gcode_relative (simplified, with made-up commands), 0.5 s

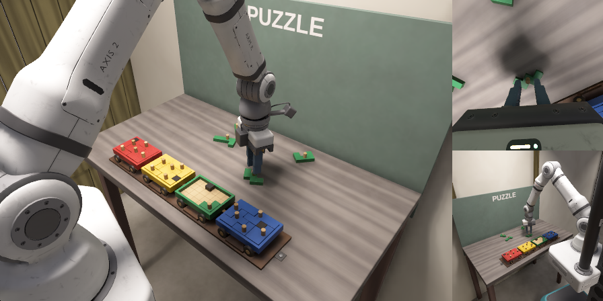R 537 151 44, -1 0 -100, -22 -98 0, 25. Base. Camera 115 -399 589, 43 69 -58, 84 -55 -3

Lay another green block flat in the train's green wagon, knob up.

G91 G1 X0.0 Y-1.0 Z-17.9 A0.0 B0.0 C0.0 S0.0
